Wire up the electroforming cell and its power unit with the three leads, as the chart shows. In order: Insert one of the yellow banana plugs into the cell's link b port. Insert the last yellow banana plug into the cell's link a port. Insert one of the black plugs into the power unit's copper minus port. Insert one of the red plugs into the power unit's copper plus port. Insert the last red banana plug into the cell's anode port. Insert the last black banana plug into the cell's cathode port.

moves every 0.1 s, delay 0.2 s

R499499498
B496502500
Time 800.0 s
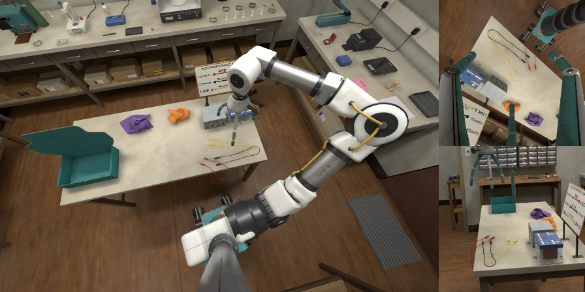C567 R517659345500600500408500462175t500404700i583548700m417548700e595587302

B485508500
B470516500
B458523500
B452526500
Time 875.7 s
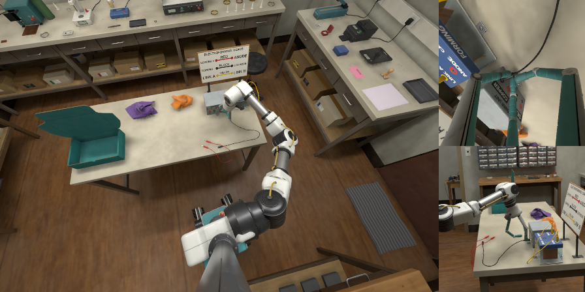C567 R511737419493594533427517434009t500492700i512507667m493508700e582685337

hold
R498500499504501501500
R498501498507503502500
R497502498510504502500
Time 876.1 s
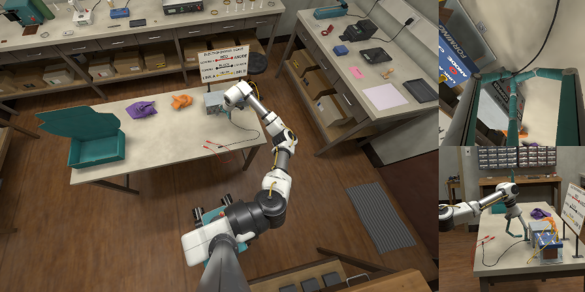C567 R510737419493594533427517434008t500492700i512507667m493508700e582685337

R497502497511504503500
R497502498508503502500
hold
hold
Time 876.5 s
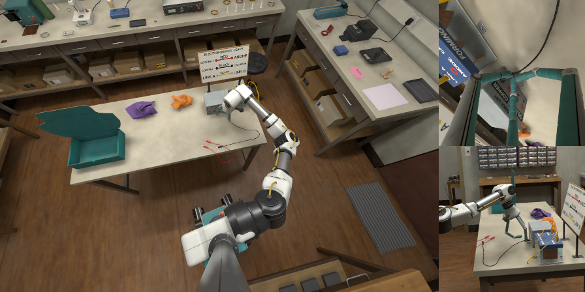C567 R510738419492591542424522439008t500492700i512507667m494508700e586687334

hold
hold
R499497501497500500500
R498495502494500499500
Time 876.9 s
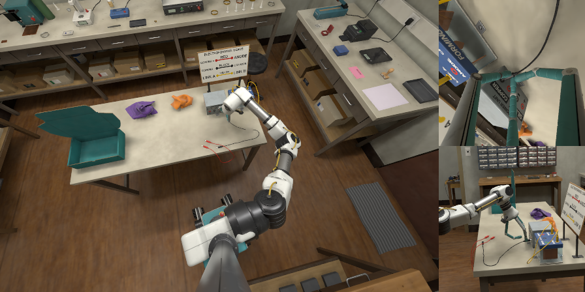C567 R510738419492589544423523441008t500492700i512507667m493508700e586687334

R498493503491500498500
R497493504489500498500
R497493504489500498500
R497493504489500498500
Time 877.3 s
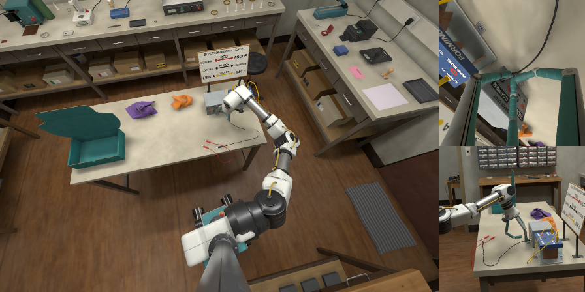C567 R510738419493592538423520439008t500492700i512507667m494509700e582686336

R497495502492500498500
hold
R498498500
hold
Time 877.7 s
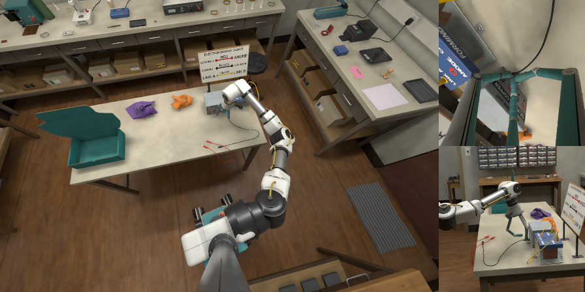C567 R510737419496596528423515438008t500493700i512507667m494509700e577684339

hold
hold
R499500499504500501500
R499501498507500502500
R499502498510500502500
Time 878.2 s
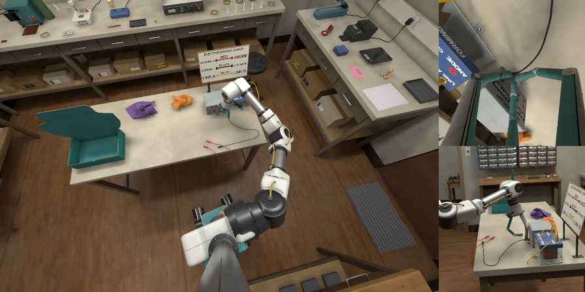C567 R510736419496596527423514437008t500493700i512507667m494509700e577684339

R499502497512500503500
R499503497512500502500
R499503497512500503500
R499502498509499502500
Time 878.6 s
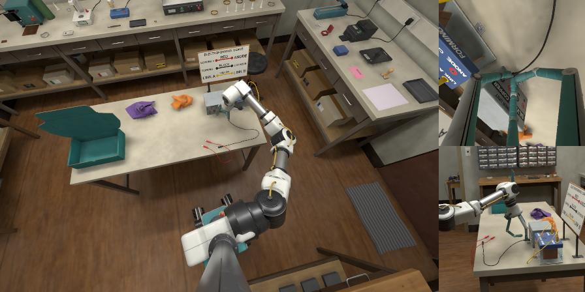C567 R510737419494593536423519439008t500493699i512507667m494509700e582686336

hold
hold
hold
hold
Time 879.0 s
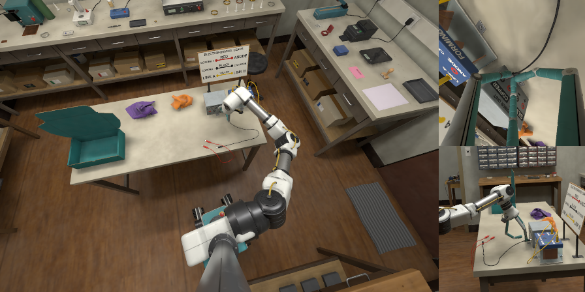C567 R510738419492589544423523441008t500493699i512507667m494509700e586687334

R498497502497500499500
R498496503493500499500
R498494503490500498500
R497493504489500498500
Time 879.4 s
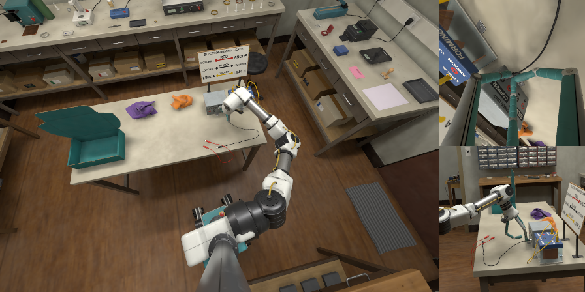C567 R510738419493590542423522440008t500493699i512507667m494509700e584687335

R497493504489500498500
R497493504489500498500
hold
hold
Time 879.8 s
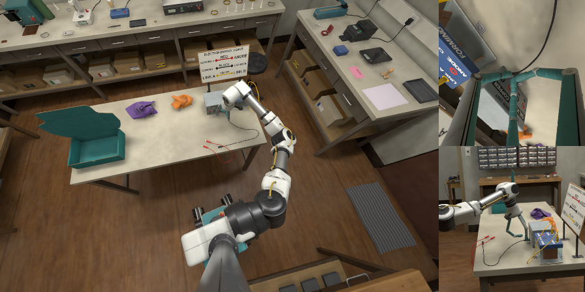C567 R509737420495595531423516438008t500493699i512507667m494509700e578685339

hold
hold
hold
R499499499502498500500
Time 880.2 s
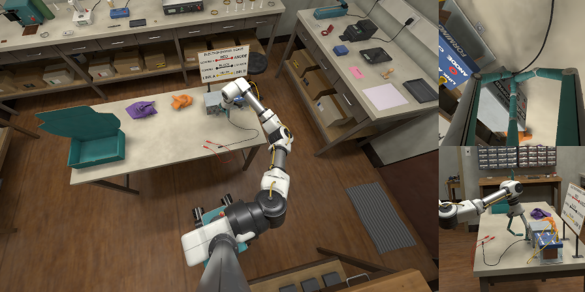C567 R509736420496596527423514438008t500493699i512507667m494508700e576684339

R499500498504497501500
R500500498505496501500
R500500499506495501500
R500500499
hold
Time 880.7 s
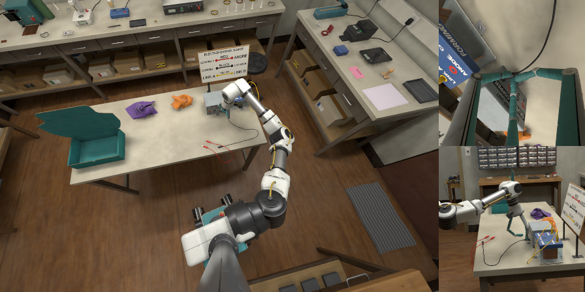C567 R509737420494595530425516436008t500493699i512507667m494508700e579684338

hold
hold
hold
Rt500492499m493504500
